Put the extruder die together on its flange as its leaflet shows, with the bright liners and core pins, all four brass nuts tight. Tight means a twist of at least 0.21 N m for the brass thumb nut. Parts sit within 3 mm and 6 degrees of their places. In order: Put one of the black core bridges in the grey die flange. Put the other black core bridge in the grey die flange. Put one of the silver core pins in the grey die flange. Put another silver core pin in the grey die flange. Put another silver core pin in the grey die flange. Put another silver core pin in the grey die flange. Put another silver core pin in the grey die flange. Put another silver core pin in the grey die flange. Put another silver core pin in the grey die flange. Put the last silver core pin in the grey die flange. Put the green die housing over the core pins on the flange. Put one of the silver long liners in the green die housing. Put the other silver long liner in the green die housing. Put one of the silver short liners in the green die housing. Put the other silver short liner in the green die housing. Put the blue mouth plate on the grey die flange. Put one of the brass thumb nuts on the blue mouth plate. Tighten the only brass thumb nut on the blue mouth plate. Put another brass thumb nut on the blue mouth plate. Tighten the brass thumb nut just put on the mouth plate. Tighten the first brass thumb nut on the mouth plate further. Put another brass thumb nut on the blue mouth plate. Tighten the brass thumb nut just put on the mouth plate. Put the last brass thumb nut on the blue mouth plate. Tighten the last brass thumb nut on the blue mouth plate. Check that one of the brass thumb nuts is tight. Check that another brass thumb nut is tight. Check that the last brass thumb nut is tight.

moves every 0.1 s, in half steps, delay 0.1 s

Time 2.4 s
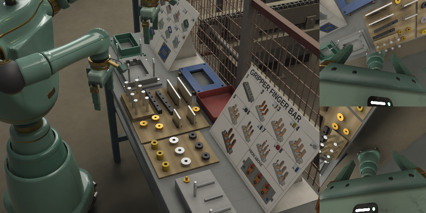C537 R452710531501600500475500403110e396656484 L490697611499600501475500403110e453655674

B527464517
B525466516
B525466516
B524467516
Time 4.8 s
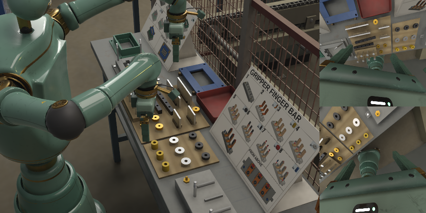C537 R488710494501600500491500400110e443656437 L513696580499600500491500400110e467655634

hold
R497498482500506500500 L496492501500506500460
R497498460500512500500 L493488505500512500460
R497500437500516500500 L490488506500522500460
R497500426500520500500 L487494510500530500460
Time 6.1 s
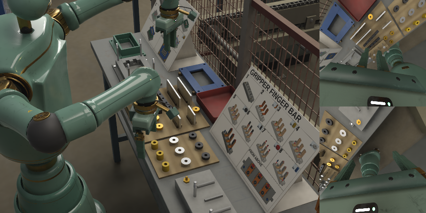C537 R488710476500600500474500403110e434657427 L507695585500600500438500421023e465659641

L484534515500538500500
L485552512500536500500e498556522
L485578512500534500500e499574520
L489596511500530500500e494582522
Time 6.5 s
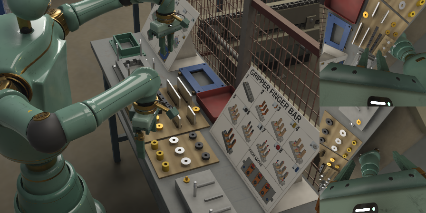C537 R488710476500600500474500403110e434657427 L504700588500600500421500439023e464667646

L490606508500524500500e491586516
L493610505500518500500
L495608504500512500500
L497608503500510500500
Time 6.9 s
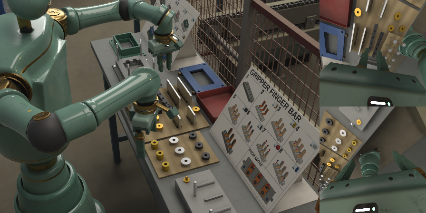C537 R488710476500600500474500403110e434657427 L502724590500600500410500457023e463685649

L496608501
L498600501499504498500
L500580500e483558496
L500560500
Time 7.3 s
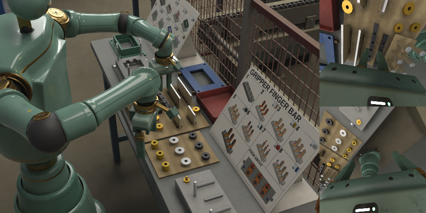C537 R488710476500600500474500403110e434657427 L501747590500600500407500462023e459700649

L500532500
L499512498
hold
hold
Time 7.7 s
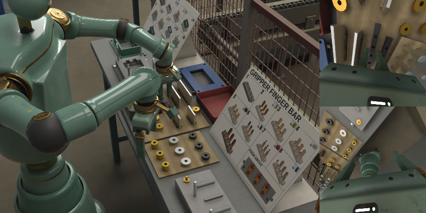C537 R488710476500600500474500403110e434657427 L501755590500600500407500462023e458706648

L500500500
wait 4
L497504508500498500500
L495510515500496500500
L496516512
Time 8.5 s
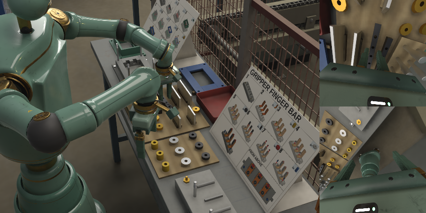C537 R488710476500600500474500403110e434657427 L501756591500600500408500462023e457706648

L498522505
L498524501
L500520500
L498512501
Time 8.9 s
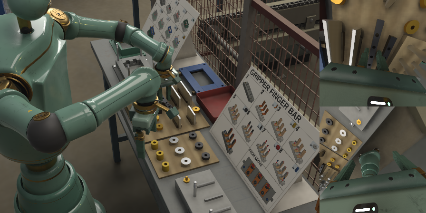C537 R488710476500600500474500403110e434657427 L500760592500600500408500461023e456708649

hold
hold
L500498500500500500477
hold
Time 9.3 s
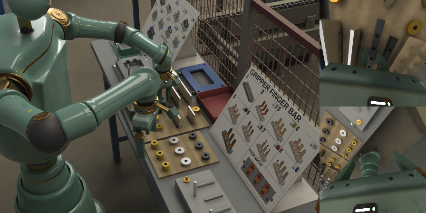C537 R488710476500600500474500403110e434657427 L500762592500600500408500461023e455709649

hold
hold
L500496500
L498482501
L494464507
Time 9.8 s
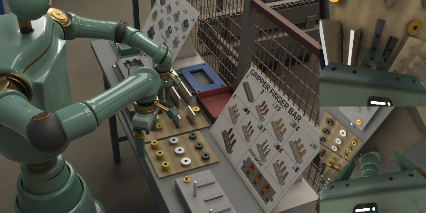C537 R488710476500600500474500403110e434657427 L500762592500600500408500461016e455709649

L482444526
L469436547500502500500
L456446567500504500500
L449464578
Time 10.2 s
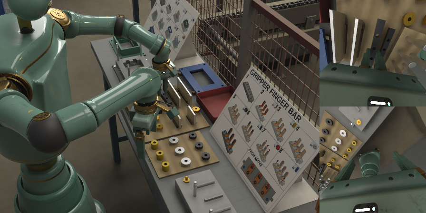C537 R488710476500600500474500403110e434657427 L497752597500600500408500461016e453703655

L444478587501504502500
L443486589501504502500
L441494590501504502500
L443498589500504500500
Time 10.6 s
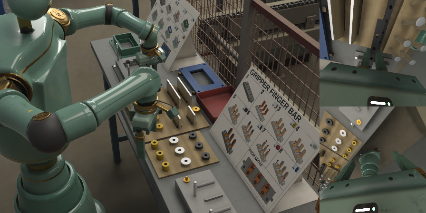C537 R488710476500600500474500403110e434657427 L486747615500600500407500464016e439696670

L443498589500504500500
L443498589
L445502589501502502500
L448506581501504502500
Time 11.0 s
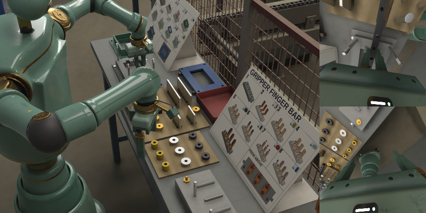C537 R488710476500600500474500403110e434657427 L474747634501600499406500466016e419685681

L461512559
L477516535
L491514514502500499500
L498506505
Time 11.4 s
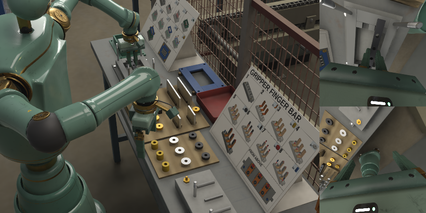C537 R488710476500600500474500403110e434657427 L465750646500600499405500468016e406675684

hold
L499498498
hold
hold
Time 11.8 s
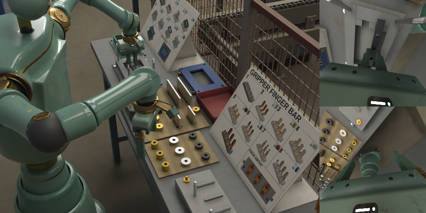C537 R488710476500600500474500403110e434657427 L465751647500600500405500468016e406675684

L498498501
hold
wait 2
L498498501499500503500
L496498506497500510500
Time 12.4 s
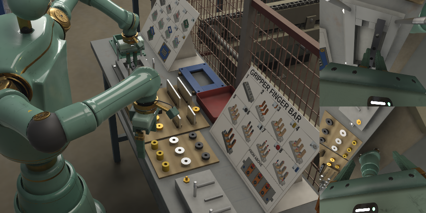C537 R488710476500600500474500403110e434657427 L465751647500600500405500468016e406675684

L495500509497500514500
L495502510497498514500
L495502510499498513500
L495502509498498512500
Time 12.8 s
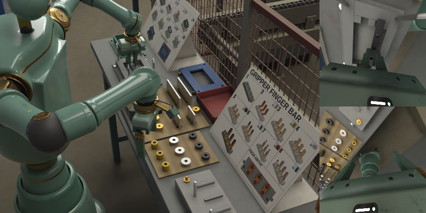C537 R488710476500600500474500403110e434657427 L464752649492600498406491467016e408677684

L497504503499500509500
L498504501
L501502497499500503500
L500500496
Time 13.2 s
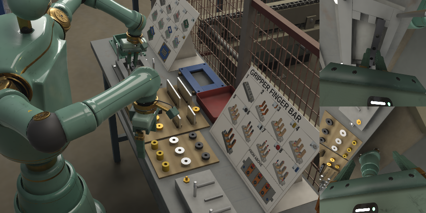C537 R488710476500600500474500403110e434657427 L464753650485599497407485467016e410679684

L500498496497500499500
L499498498
L503498501
L503498503500498496500
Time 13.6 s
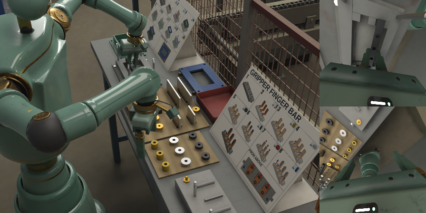C537 R488710476500600500474500403110e434657427 L464754649485599495407484467016e410679684

L503500501505498485500
L498502501509500475500
L498504501506500478500
L496504501502500488500
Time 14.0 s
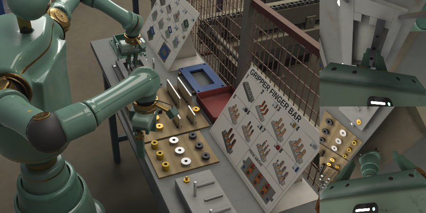C537 R488710476500600500474500403110e434657427 L464755649495600499406495466016e407676684

L496506501
L496508501
L498510501
L498510501
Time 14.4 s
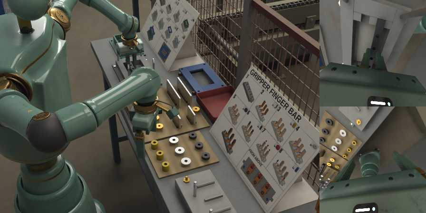C537 R488710476500600500474500403110e434657427 L464756649500600500406500467016e406675684

L498510501
L498508501
hold
hold
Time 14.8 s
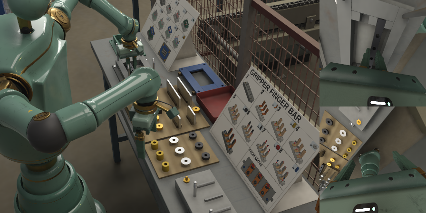C537 R488710476500600500474500403110e434657427 L464759649500600500406500466016e407676684

L498502501500500500514
L498502501500500500506
hold
hold
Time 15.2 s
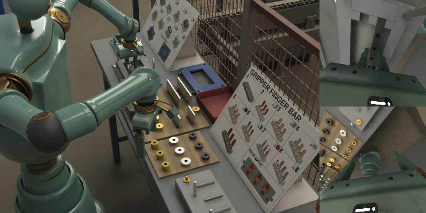C537 R488710476500600500474500403110e434657427 L464759650500600500406500466022e407676684

L500494500
L500476500
L500452496
L505424481
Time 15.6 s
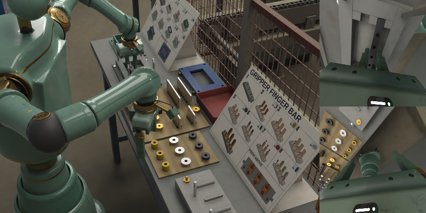C537 R488710476500600500474500403110e434657427 L464756650500600500406500467022e406675684

L514414460500500500504
L529428431
L538454410501500502497
L544478399
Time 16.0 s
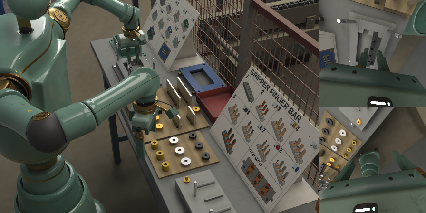C537 R488710476500600500474500403110e434657427 L469740639500600500406500467025e409677684

L546492394
L545498392
L544500392
L545506392
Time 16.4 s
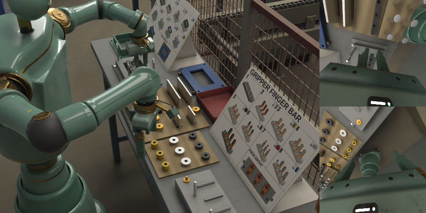C537 R488710476500600500474500403110e434657428 L478739617500600500406500466023e432693675

L544522399
L537548414
L527566433497498499500
L514566464
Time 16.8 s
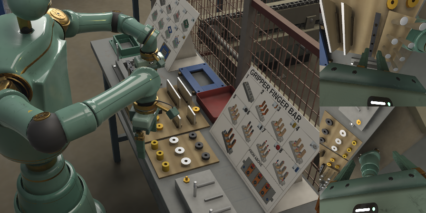C537 R488710476500600500474500403110e434657427 L487746597499600501406499466023e450702659

L504554488
L499530498
L500512500
hold
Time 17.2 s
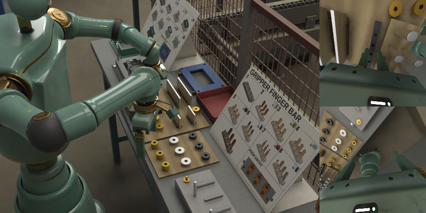C537 R488710476500600500474500403110e434657427 L489755594499600500406499466023e451709655

hold
L498500501
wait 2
L500514504
L498530507502496499500
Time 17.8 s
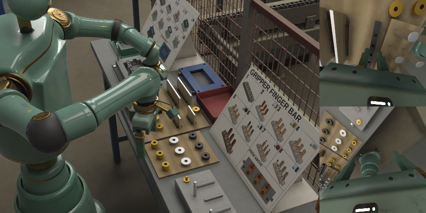C537 R488710476500600500474500403110e434657427 L489756594500600500406500466023e450710655

L498532505
L501522502
L500512500
hold
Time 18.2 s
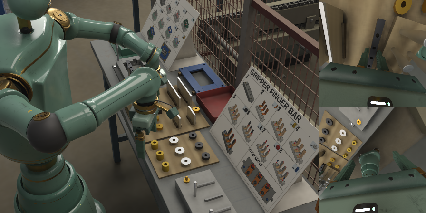C537 R488710476500600500474500403110e434657427 L488762595500600501407500464023e449712655

hold
L500500500499500498477
hold
hold
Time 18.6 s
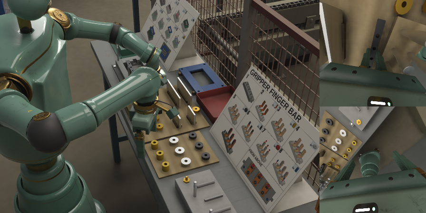C537 R488710476500600500474500403110e434657427 L489762595500600500407500464015e448713655

hold
L498496501
L497480503
L497460510
L490442534
L480436564500502500500
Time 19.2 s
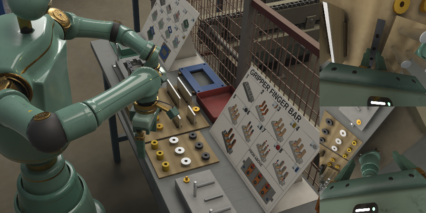C537 R488710476500600500474500403110e434657427 L488758596501600500407501464016e449711656

L474448588
L471468600
L469482607501502502500
L470492609
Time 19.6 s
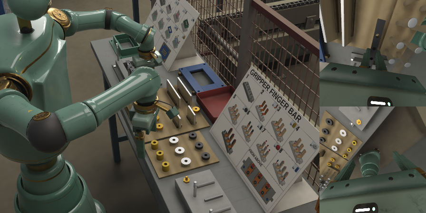C537 R488710476500600500474500403110e434657427 L484748612501600500406501465016e438701669

L471496611
L469498611
L470500609502502499500
L472504603
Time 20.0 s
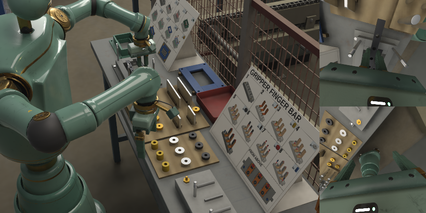C537 R488710476500600500474500403110e434657427 L477748635500600499406500466016e420689680

L478512575
L486518546
L493514520
L498506505
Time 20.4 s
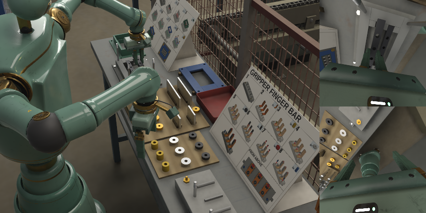C537 R488710476500600500474500403110e434657427 L472751652500600500406500467016e410677684

hold
L499498498
hold
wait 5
L498498501499500503500
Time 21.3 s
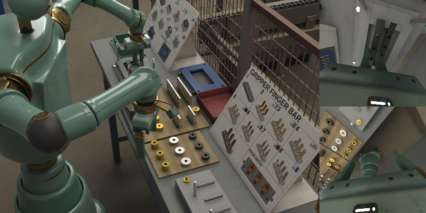C537 R488710476500600500474500403110e434657427 L472752652500600500406500467016e409677684

L498500501497500514500
L498502501493500526500
L500506500494500524500
L501508502498500512500
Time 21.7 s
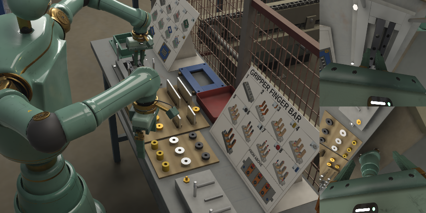C537 R488710476500600500474500403110e434657427 L472753652488599497407487467016e413681683

L499504498
L500498494
L500498496498500501500
L499498498496502500500
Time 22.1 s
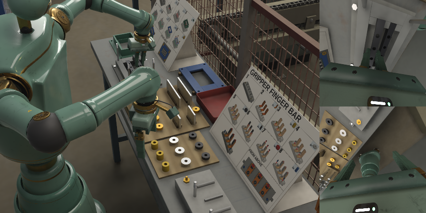C537 R488710476500600500474500403110e434657427 L472754652485599496407485467016e415685682

L500498500
L503498501499500498500
L503500501505500490500
L500500500508500477500
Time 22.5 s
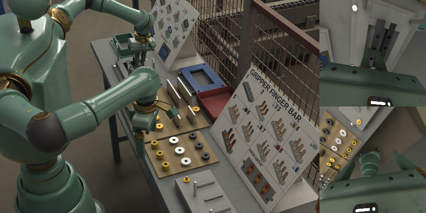C537 R488710476500600500474500403110e434657427 L472754652486599495407485467016e415685682

L498502501508500476500
L498504501503500486500
L498506501500500496500
L498508501
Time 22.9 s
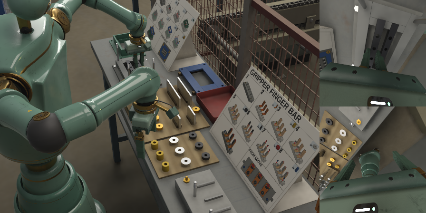C537 R488710476500600500474500403110e434657427 L472756652500600500406499467016e411679684

L498508501
L498510501
L500508500
L500508500
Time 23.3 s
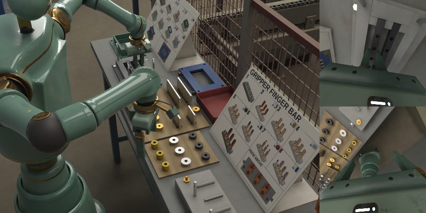C537 R488710476500600500474500403110e434657427 L472758652500600500406500467016e411680683

hold
hold
L500502500500500500515
L500502500500500500506
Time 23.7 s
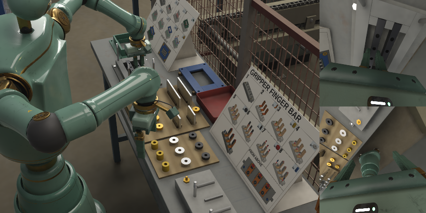C537 R488710476500600500474500403110e434657427 L472759652500600500406500467018e411680683

L500500500
L500486500
L499464498
L501436491
